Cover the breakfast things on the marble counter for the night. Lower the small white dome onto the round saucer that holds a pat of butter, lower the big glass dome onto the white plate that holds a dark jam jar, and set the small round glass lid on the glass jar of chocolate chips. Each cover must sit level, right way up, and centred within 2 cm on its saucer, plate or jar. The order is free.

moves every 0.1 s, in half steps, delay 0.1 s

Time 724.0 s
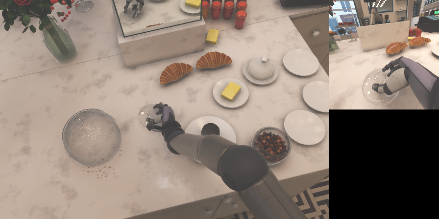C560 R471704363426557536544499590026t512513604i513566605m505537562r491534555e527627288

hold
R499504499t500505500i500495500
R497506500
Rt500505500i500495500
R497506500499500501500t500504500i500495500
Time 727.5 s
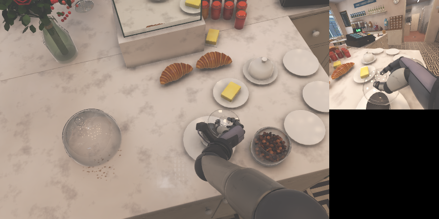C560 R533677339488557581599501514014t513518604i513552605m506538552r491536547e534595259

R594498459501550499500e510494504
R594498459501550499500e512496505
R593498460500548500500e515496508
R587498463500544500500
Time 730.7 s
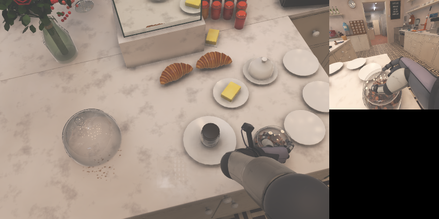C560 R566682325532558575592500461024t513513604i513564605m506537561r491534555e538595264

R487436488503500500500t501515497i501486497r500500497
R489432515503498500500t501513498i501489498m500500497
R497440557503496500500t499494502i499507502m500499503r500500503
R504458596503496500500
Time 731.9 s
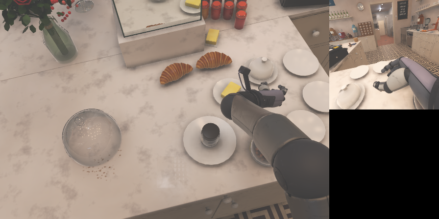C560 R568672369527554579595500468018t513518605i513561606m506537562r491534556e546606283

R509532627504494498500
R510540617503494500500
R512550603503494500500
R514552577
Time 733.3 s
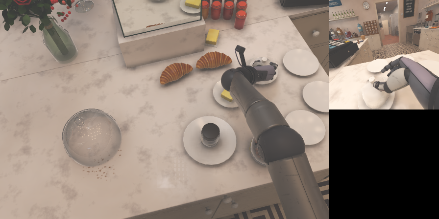C560 R572685397524553581596500472018t513518605i513561606m506537562r491534556e550634301

R507524525
R510526534
R510522534
R510514528
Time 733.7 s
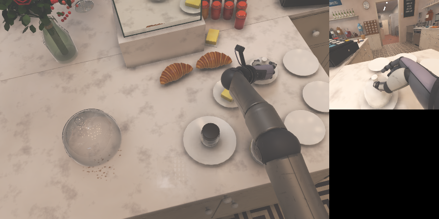C560 R573689402524553581596500472018t513518605i513561606m506537562r491534556e551646303

R508506515
hold
hold
hold
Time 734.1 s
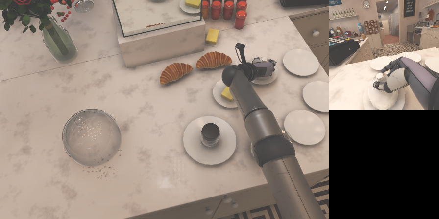C560 R574691405524553581596500472018t513518605i513561606m506537562r491534556e552653304

hold
Rt500505500i500495500
R499496499t500506500
Rt500506500i500494500
Rt500505500i500494500
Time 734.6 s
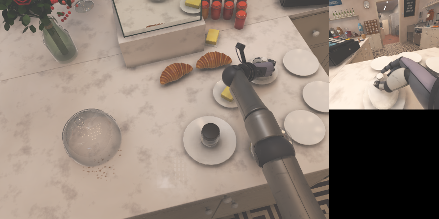C560 R574691405524553582596500472012t513522605i513557606m506537562r491534556e552655304

Rt500504500i500494500
Rt500505500i501494500
Rt500505500i500499500
R500498497t500503499i500496499
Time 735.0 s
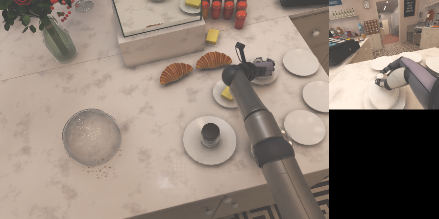C560 R574691405524553581596500472005t513526605i513552606m506537562r491534556e552655304

Rt500506497i501491497m500500499r500500499
Rt501510496i502487495m500500497r500500497
Rt501511496i502487495
Ri502488496m500500497
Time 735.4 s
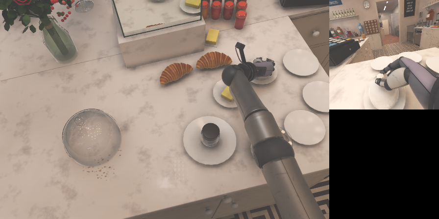C560 R574691406524553581596500472004t513527604i513550605m506537560r491534554e552655304

R500486497t501512497m500500497r500500498
R500470497r500500498
R492452490501496501500m500500497r500500498
R479440478501490501500
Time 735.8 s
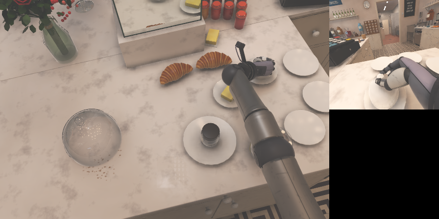C560 R574688406524553582596500472004t512527604i513550605m506537557r491534551e552651304

R462438465500482500500m500500498r500500498e482362475
R441456446500472500500m500500498
R423476430501464499500
R413492418500458500500m500501498r500501498
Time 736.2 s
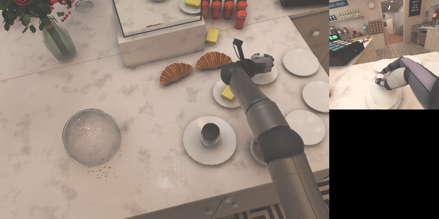C560 R568681402516552584598500481004t512527605i513550605m506537555r491534549e549634300

R410498415500454500500
R413502418499456501500
R420506427497462500500
R441516446497472500500r500501499
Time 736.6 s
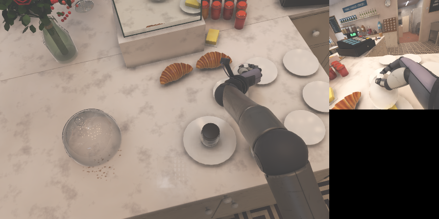C560 R552680389495552586600500506004t512527605i513550605m506538553r491535548e542617290

R462522465499482499500
R482520481500490500500
hold
hold
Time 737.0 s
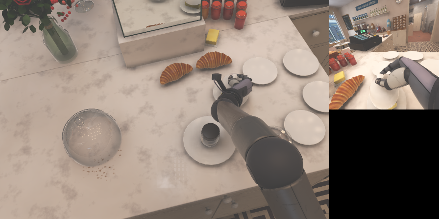C560 R544683382484552584598500519004t512527605i513550605m506538553r491536547e537613286

hold
hold
R500498497
R500508497e490508502
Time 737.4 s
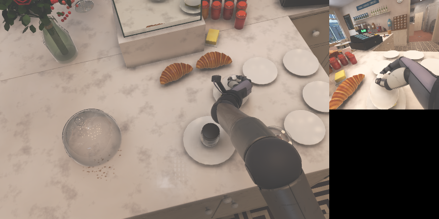C560 R543684382483552584598500520004t512527605i513550605m506538553r491536547e537614285

R498518496
R498524496
R500526497
R500526497t503512496
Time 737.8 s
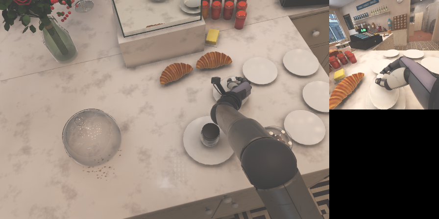C560 R543687382483552584598500520004t512527605i513550605m506538553r491536547e535616286

R501522496
R500514497
hold
R500500497
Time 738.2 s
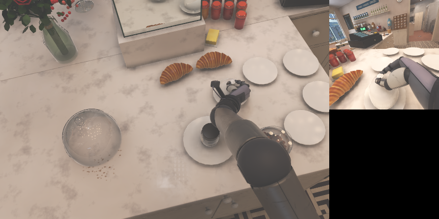C560 R543690382483552584598500519004t513527604i513551605m506538553r491536547e534618287

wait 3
Rt501508497i502491497
R500496497t500503499i500497499
Rt500499500i500501500
Rt500498500i499502500
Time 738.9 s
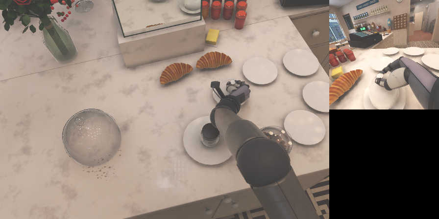C560 R543691382483552584598500520005t513527604i513551606m506538553r491536547e534618287

Rt500497500i499503500
Rt501496500i500504500
Rt500489500i500511500m500498503r500499504
Rt499488500i500512500m500499503
Rt499491500m499499507r500499504
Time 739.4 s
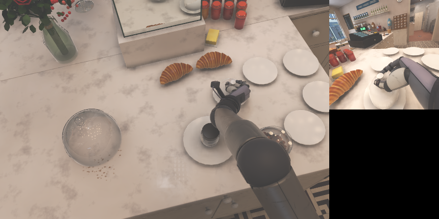C560 R543691382483552584598500520014t514521604i513558606m506538553r491536548e534618287

Rr500499504
Rm500500505r500499504
Rm500500503r500499504
R501490493
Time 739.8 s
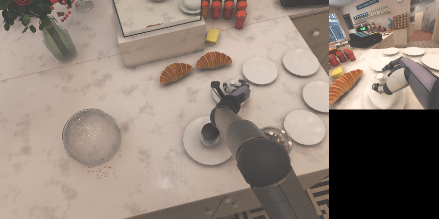C560 R543691382483552584598500520027t513512604i512567606m505536561r491534554e534618287

R504476484
R499456472500498500500
R485438457500494500500
R461434448500488500500
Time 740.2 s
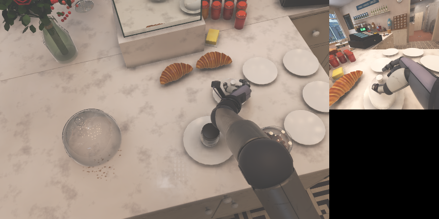C560 R543687379483552583598500520027t513512604i512567606m505536562r491534556e535612284

R425446445500480500500
R394460447499472499500
R375470451499466499500
R369474451499464499500e471482452
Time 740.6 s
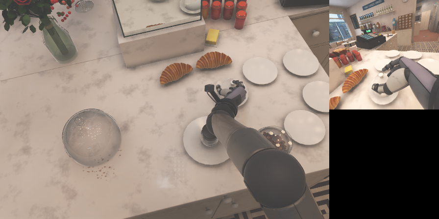C560 R533679372475552581596500529027t513512604i512567606m505536562r491534556e534606277

R368474452500464500500
R368474452500464500500
R368474452500464500500
R368474452499464499500
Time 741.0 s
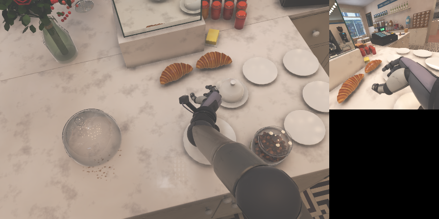C560 R511675364460553574588500548027t513512604i512567606m505536562r491534556e529604269

R366476451499464499500
R366474451499464499500
R368474452500464500500
R368474452500464500500
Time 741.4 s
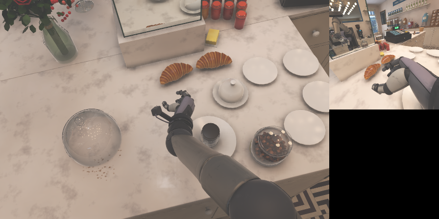C560 R488671357446554564576499565027t513512604i512567606m505536562r491534556e526603264

R368474452500464500500
R368474452499464499500
R368474452499464499500e477516493
R366474451499464499500
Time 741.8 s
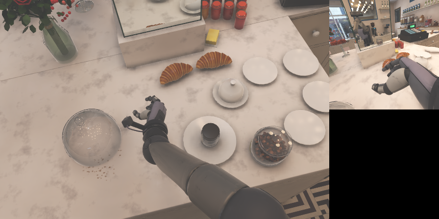C560 R466667349434554552562499579027t513512604i512567606m505536562r491534556e523604262

R366474451499464501500
R369482457499466501500
R378500467499472501500
R397518479500478500500
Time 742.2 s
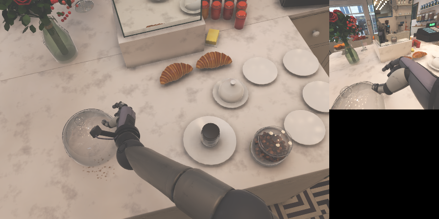C560 R443663341425555537545500589027t513512604i512567606m505536562r491534556e519608263

R425532491500486500500
R455530499
R480520501
hold
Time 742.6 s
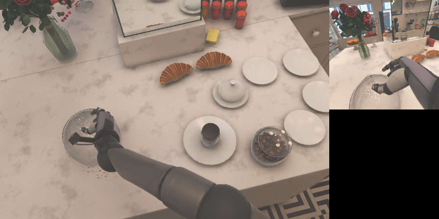C560 R429667339422556530536500593027t513512604i512567606m505536562r491534556e514618267

hold
R500498497
hold
hold
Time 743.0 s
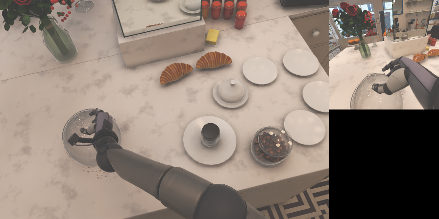C560 R428669339422555529535500594027t513512604i512567606m505536562r491534556e513619267

R493506502
R483514504
R472522507
R465526512
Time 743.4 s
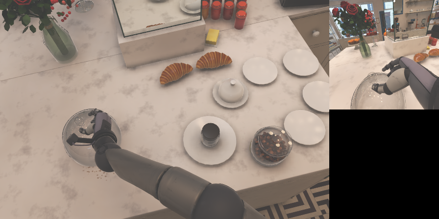C560 R425671340422555529535500594027t513512604i512567606m505536562r491534556e512623268

R464522510
R469516510
hold
hold
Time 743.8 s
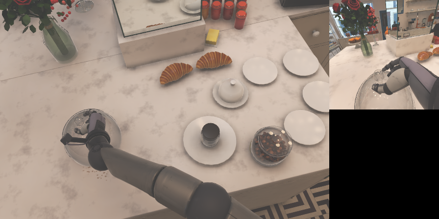C560 R420674342422556529535500593027t513512604i512567606m505536562r491534556e509631271

hold
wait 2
Rt500505500i500495500
R501496499
Rt500505500i500494500
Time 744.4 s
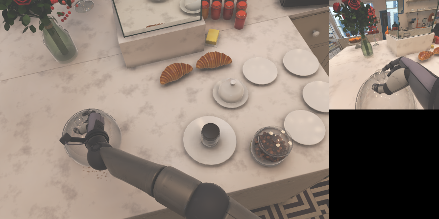C560 R420674342422555529535500594025t513513604i512566606m505536562r491534556e509633271

Rt500504500i500493500
Rt500504500i500493500
R500498497t500504500i500493500
Rt500499500i500493500
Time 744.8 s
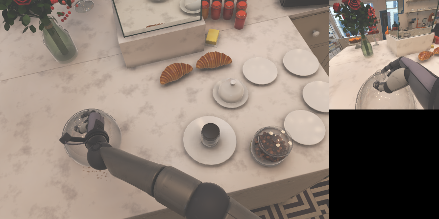C560 R420674342422555529535500594017t513518605i513558606m505536562r491534556e509633271

Rt501505499i501494498
Rt501516496i502484494m500500498r500500498
Rt502527491i504476489m500500497
Rt503529490i505474488r500500497
Rt503529490i504473488m500500497
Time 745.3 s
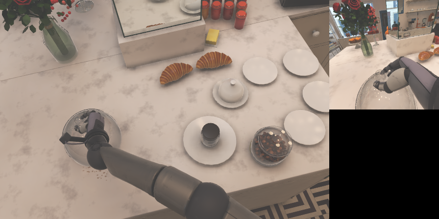C560 R420674342422555529535500593013t513520604i515554606m505537560r491534554e509633271

Rt502528490m500500497r500500498
Rr500500498
R503494497m500500497r500500498
hold
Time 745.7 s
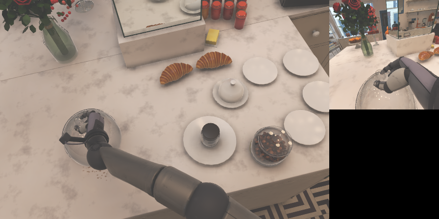C560 R420674342422555529535500594012t513520604i513554606m505537557r491534551e509633271

Rm500500498r500501498
hold
Rm500501498r500501498
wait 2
R506476497r500501499
R513458495501502501500
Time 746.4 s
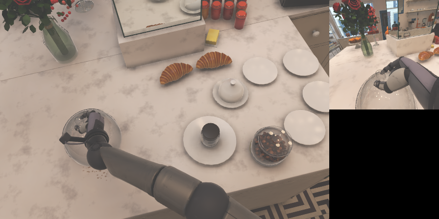C560 R420674342422555529535500594013t512520604i513554606m505538553r491535548e509632271

R538438494501510501500
R569428490500520500500
R601426487500528500500e541390461
R620430485500532500500t506528490i505473487e546390453
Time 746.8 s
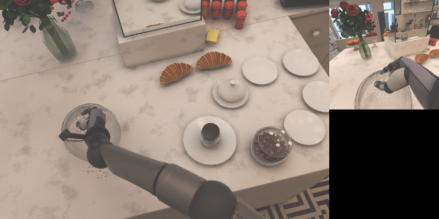C560 R424667342423555533540500592013t511520604i513554606m505538553r491536547e512624270

R630432485500536500500
R632434485500538500500
R634436487500540500500
R634440487501540499500
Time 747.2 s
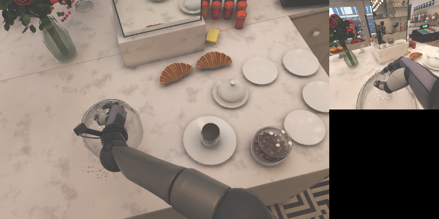C560 R444656341431555547556500583013t512520604i513554605m505538553r491536547e520607262

R632450485501542499500
R631464484499546499500e542454460
R627478486499548499500
R622486484500550500500
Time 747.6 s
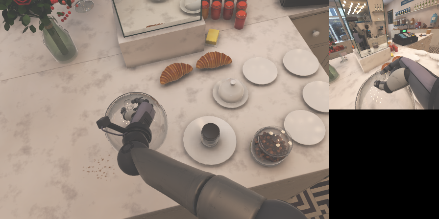C560 R469647339446555563576500565013t513520604i513554605m505538553r491536547e531595254

R618492486500550500500
R617496487500550500500
R617498487499552499500
R617498487500552497500
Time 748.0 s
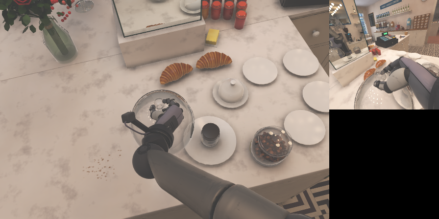C560 R487646338462555575589501545013t513520604i513554605m505538553r491536547e534592251

R617496487501550499500
R614500488501550499500e510494492
R606518488500546500500e501500499
R590542490500540500500
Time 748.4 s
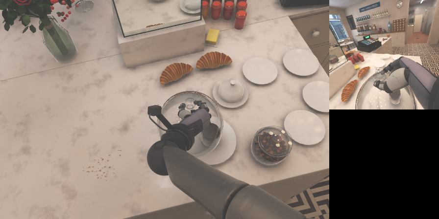C560 R507647337485555582598500518013t513520604i513554605m505538553r491536547e536590249

R562568491500528500500
R534584496
R514580497
R504564496
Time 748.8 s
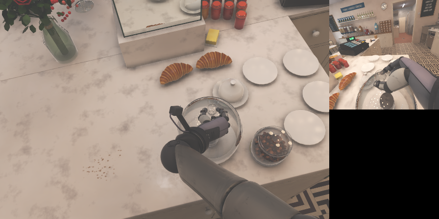C560 R520658336500555583600500500013t513520604i513554605m505538553r491536547e532593252

R501540496
hold
hold
R500496494
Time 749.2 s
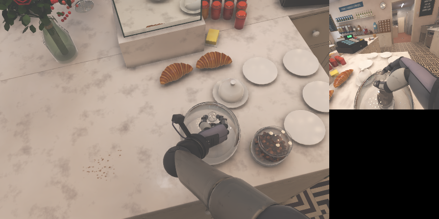C560 R520665336501555583600500499013t513520604i513554605m505538553r491536547e530595254

hold
hold
hold
hold
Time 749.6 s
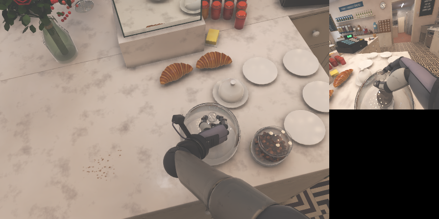C560 R520665336501555583600500499013t513520604i513554605m505538553r491536547e530595254

R498496496
hold
R498498496
hold
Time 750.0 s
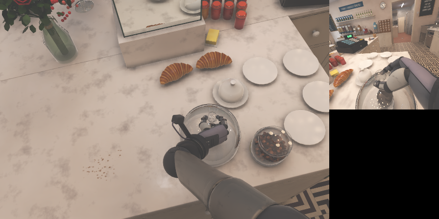C560 R520665336501555583600500499013t513520604i513554605m505538553r491536547e530595254

hold
hold
R506508497
R508520497
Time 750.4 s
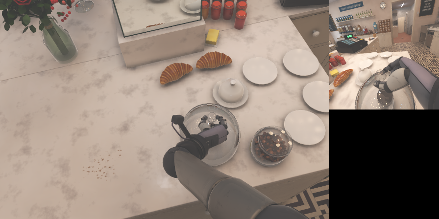C560 R520666336501555583600500499013t513520604i513554605m505538553r491536547e530595254

R508530497
R506532497
R501530496
R501528496
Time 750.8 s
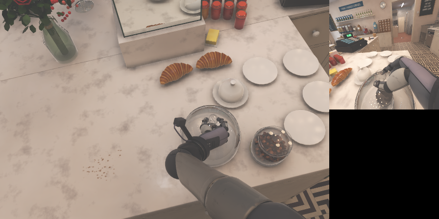C560 R521670336501555583600500499013t513520604i513554605m505538553r491536547e528597255

R500518497
hold
hold
hold
